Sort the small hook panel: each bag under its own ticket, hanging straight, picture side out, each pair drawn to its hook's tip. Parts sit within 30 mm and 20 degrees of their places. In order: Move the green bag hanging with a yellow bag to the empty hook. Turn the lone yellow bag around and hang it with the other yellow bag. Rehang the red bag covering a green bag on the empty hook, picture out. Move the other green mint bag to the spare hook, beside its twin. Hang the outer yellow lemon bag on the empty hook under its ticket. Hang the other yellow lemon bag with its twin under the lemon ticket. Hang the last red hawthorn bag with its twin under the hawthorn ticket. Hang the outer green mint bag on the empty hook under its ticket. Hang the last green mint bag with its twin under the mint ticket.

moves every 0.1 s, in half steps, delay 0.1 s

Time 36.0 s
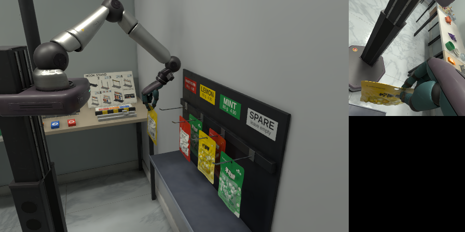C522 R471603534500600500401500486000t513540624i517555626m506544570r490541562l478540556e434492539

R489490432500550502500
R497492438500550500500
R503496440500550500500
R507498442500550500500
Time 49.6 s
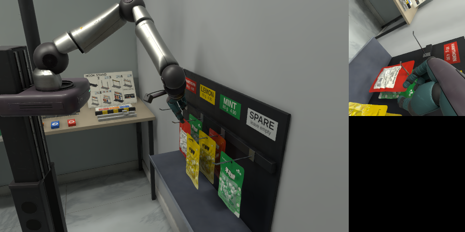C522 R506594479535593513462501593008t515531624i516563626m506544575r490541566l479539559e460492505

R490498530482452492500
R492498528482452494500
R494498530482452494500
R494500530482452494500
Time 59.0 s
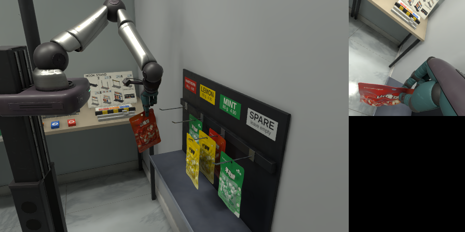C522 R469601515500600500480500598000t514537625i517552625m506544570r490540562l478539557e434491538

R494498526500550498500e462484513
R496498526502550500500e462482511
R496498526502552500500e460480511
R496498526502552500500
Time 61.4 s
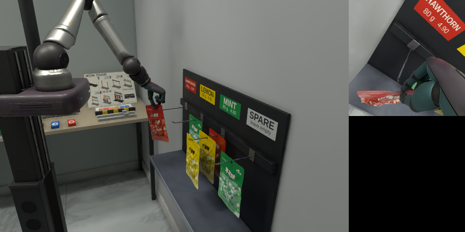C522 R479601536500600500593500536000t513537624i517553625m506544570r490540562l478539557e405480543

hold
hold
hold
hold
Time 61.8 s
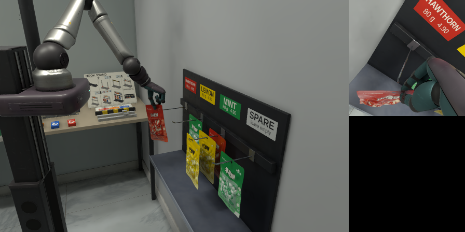C522 R479601536500600500593500536000t513537624i517553625m506544570r490540562l478539557e405480543

hold
hold
hold
hold
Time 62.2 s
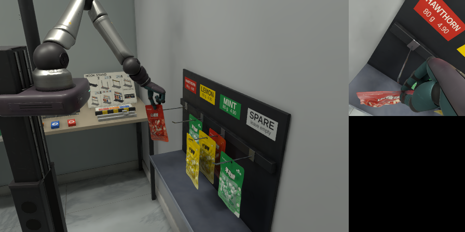C522 R479601536500600500593500536000t513537624i517553625m506544570r490540562l478539557e405480543

hold
R502500498500504500500
R506502500500508500500
R512504500500514500500
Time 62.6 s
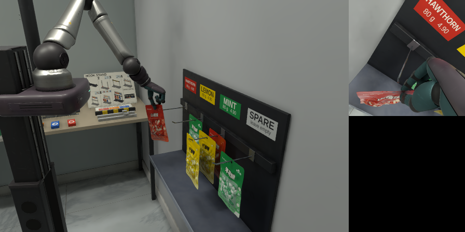C522 R479601536500600500594500535000t512537624i517553625m506544570r490540562l478539557e405480543

R516506500500520500500
R518506500500522500500
R518508500500522500500
R518508500500518500500
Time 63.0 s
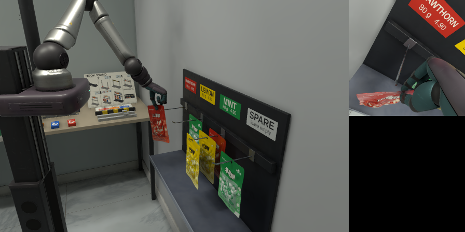C522 R482603537500600500597500525000t512537624i517553625m506544570r490540562l478539557e406481544

R516508500500514500500
R516508500
R516510502
R516512502
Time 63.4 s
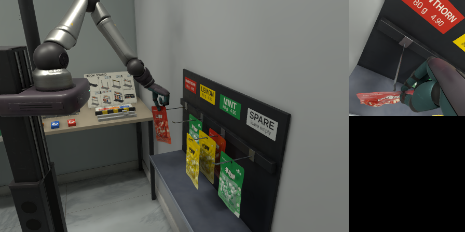C522 R485604537500600500598500518000t512537624i517553625m506544570r490540562l478539557e407482544

R516514504
R518514504
R520514506e512522514
R526510510e518518508
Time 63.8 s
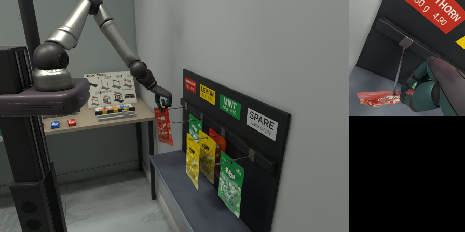C522 R488606538500600500598500518000t512537624i517553625m506544570r490540562l478539557e410484545

R534506511e526514502
R544502515e536504489
R548500515e542502485
R544500513e540500483
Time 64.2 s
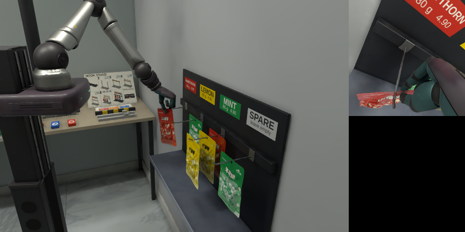C522 R493608540500600500598500518000t512538624i517553625m506544570r490540562l478539557e414487546

R534498511e532498486
R520498508e520500492
Re510500496
R502498500
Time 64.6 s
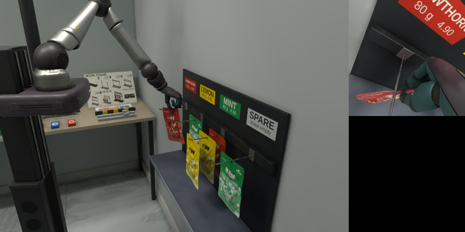C522 R500608543500600500598500518000t513538624i517554626m506544570r490540562l478539557e420487543

R500498496500502498500
hold
hold
hold
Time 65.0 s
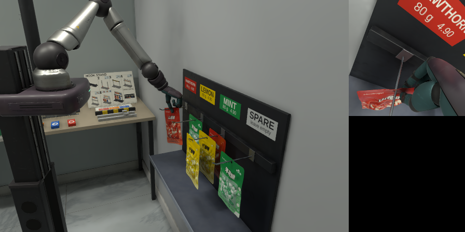C522 R500608543500600500598500517000t513539624i517553626m506544570r490540562l478539557e420487543

hold
hold
hold
hold
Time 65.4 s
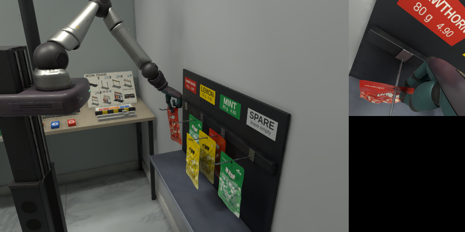C522 R500608542501600500599500517000t514539624i517553626m506544570r490540562l478539557e420487544

hold
hold
hold
hold
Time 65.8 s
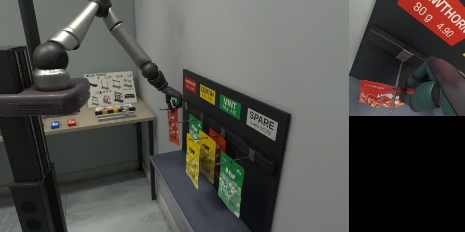C522 R500608543501600500599500517000t514539624i516554626m506544570r490540562l478539557e420487544

hold
R494504494502496500500
R490510492502494502500
R490510490t501501499i500498499m500500501
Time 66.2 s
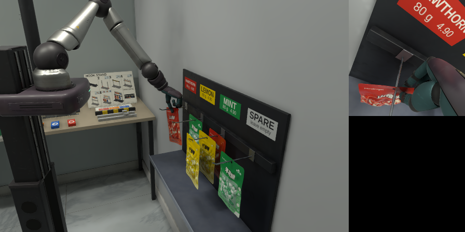C522 R500608543501600500598500518000t514539624i516554626m506544570r490540562l478539557e420487544

R492506494500496502500t501497500i500503500m500500503r500500502l501500502
R496500496500498500500t501495500i499506500m500500504l500500502
Ri499507500r500500502l500500502
Rr500500502
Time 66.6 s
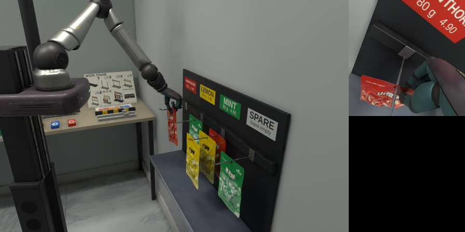C522 R499610542499600500598500520000t515537624i516556625m506544573r490540564l479539558e420488544

hold
R498496498
hold
R498490498
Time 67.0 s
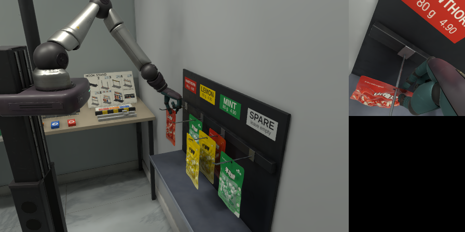C522 R499610542500600500598500520003t515534624i516560625m506544574r490540566l478539559e420488544

R498482496t500496500i500503500
R498464496
R496452496500498498500
R494448496502494492500
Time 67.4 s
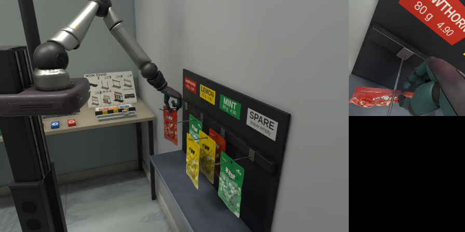C522 R499607542500600500598500520007t515531624i516562625m506544574r490540566l478539559e420484541

R490454494506488484500
R488462494508484476500
R488466494510482470500
R490470494510482468500
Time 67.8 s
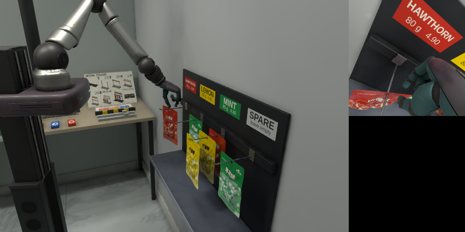C522 R498600541508600503596491526008t515530624i516563625m506544574r490540566l478539559e410486546

R492474494510484472500
R494480494506488478500
R496486496504492486500
R496492496502494492500
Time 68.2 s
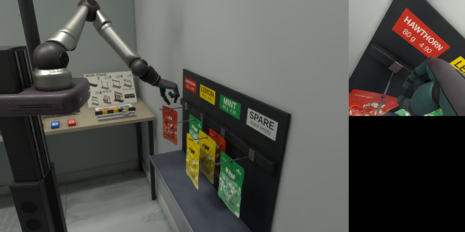C522 R498596541522597509591476534008t515530624i516563625m506544574r490540566l478539559e403493553

hold
hold
hold
hold
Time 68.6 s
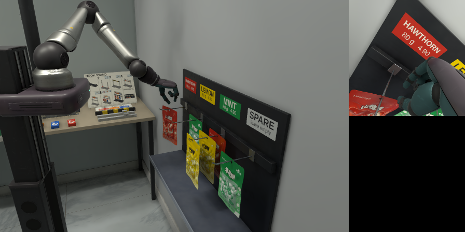C522 R497595541524597510590474535008t515530624i516563625m506544574r490540566l478539559e403494553

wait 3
R500500496500496498500
R502504492498492498500
R506508486496484498500e522522506
R510512482494476498500
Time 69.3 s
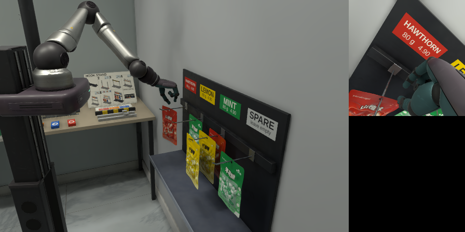C522 R498596541525596510589474538008t515530624i516563625m506544574r490540566l478539559e404496553

R514514478492468496500
R514518478492466496500
R512532480494472496500
R508546486496480498500t500504500i500496500
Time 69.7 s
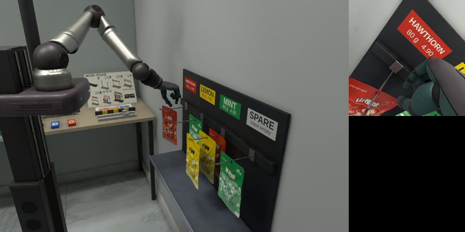C522 R500598538525596509581474553008t515530624i516563625m506544574r490540566l478539559e412501554

R502550492498490500500e526554514
R496546494500500500500
R494530494502506500500i500498500m500500499
R490516494504510500500t500501500i500498500m500500498r500500498l501500499
